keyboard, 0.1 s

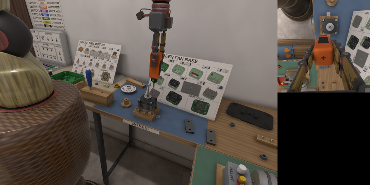R 77 175 597, 0 100 0, 42 0 91, 41. Base. Camera 484, 1 48 88, 100 -3 0

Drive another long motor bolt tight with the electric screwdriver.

> a2 f3 w1 x9
